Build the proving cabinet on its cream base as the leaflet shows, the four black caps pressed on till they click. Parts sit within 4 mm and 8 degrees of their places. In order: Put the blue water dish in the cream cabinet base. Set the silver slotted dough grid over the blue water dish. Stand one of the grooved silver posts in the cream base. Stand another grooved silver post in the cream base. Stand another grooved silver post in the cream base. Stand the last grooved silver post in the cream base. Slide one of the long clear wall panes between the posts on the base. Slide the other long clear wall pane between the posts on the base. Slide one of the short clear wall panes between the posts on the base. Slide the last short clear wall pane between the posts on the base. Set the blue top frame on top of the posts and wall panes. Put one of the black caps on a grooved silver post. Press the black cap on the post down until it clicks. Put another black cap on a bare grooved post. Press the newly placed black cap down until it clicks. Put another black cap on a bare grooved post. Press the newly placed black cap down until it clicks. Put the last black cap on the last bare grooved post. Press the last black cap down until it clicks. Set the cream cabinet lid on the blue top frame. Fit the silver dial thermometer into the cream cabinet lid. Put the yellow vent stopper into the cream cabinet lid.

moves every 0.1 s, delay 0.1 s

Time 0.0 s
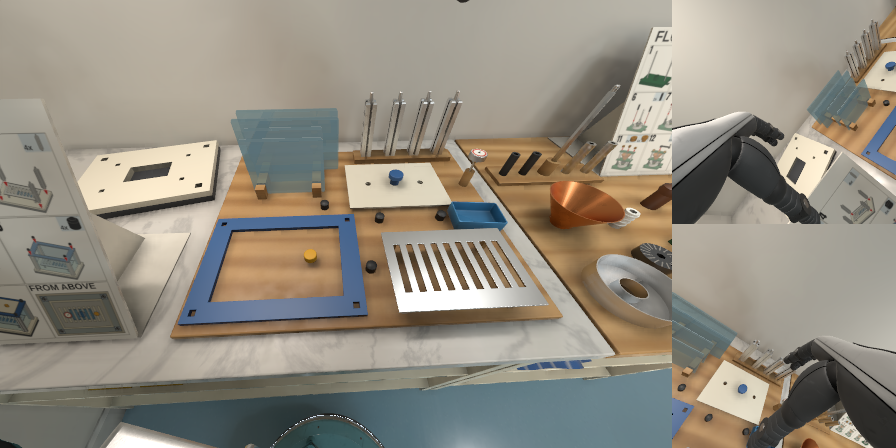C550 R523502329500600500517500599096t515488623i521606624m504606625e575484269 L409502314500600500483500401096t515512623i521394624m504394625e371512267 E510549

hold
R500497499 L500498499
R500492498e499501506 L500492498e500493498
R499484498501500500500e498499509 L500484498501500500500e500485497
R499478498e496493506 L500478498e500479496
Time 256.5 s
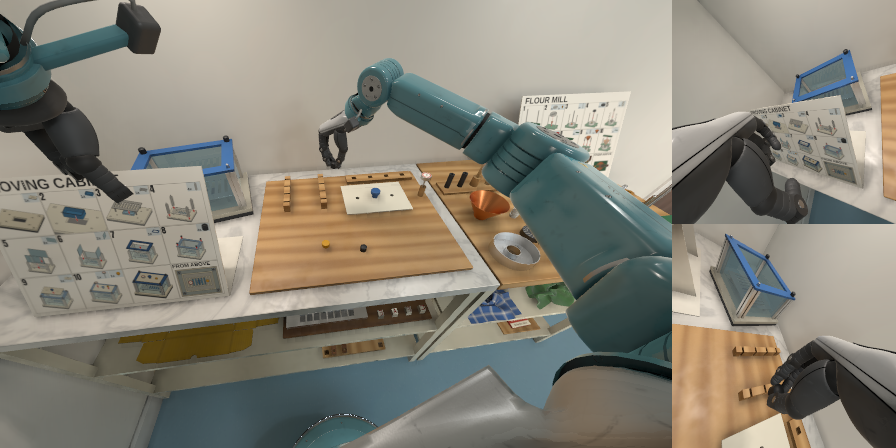C546 R493576388500600500425500567010t515532625i524556626m506558625e569544330 L430540308500600500584500446030t516484607i516422607m506456574e396491246 E478546

R475485502501508500500
R482489501500505500500
R490494501500502500500t501509497m500496498
hold
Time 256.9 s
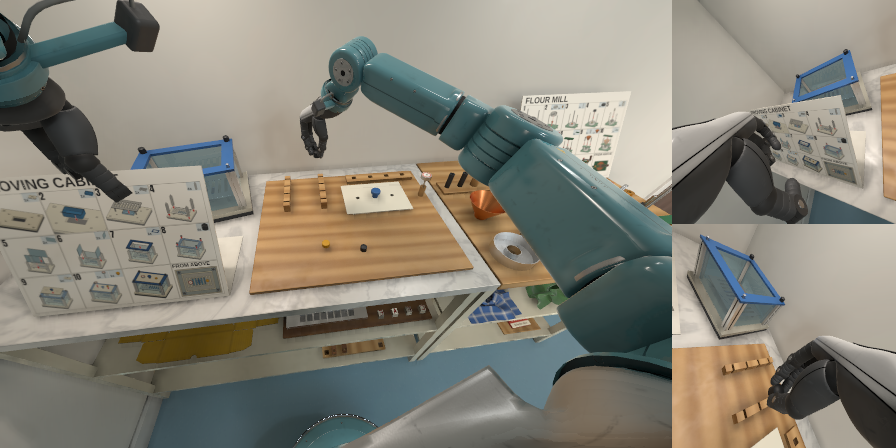C546 R483569389500600500432500574010t515532625i524556626m506558625e558539331 L430540308500600500584500446030t516484607i516422607m506456574e396491246 E478546

Rt501510497
Ri499495498
B501501501
B505505508
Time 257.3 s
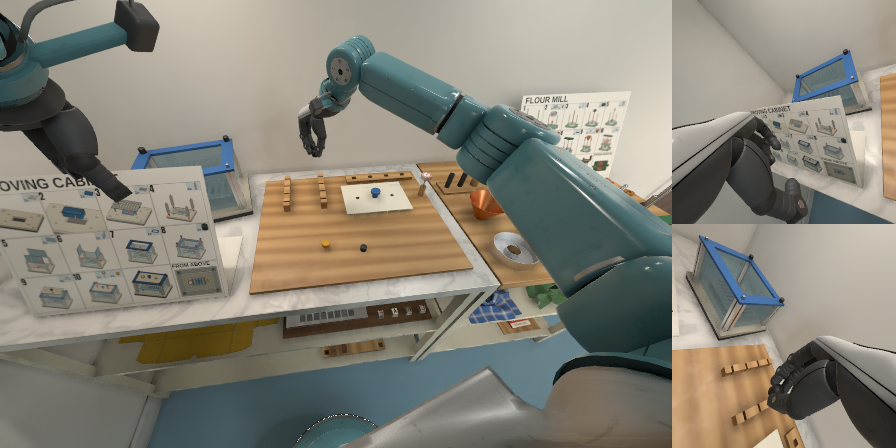C546 R483569389500600500432500574009t515532624i524556625m506558625e557538331 L430540308500600500584500446030t516484607i516422607m506456574e395491246 E478546

B511512522
B519520538
B525528551
B530534561
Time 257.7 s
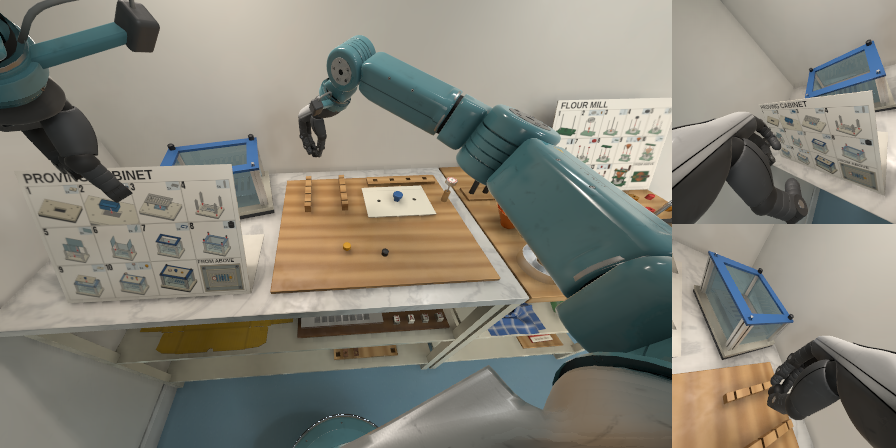C546 R482569389500600500432500574009t515532624i525556625m506558625e561538330 L429540308500600500584500446030t516484607i516422607m506456574e398491247 E478546

B532538567
B533539569
B532538567
B530534562
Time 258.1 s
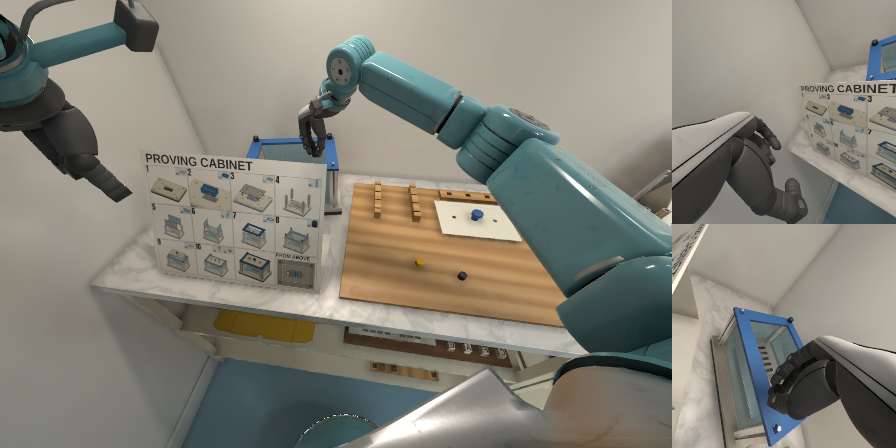C546 R483569389500600500432500574009t515532624i525556625m506558625e563538329 L430540308500600500584500446030t516484607i516422607m506456574e399491248 E478546

B525528553
B519522540
B512514525
B505505510
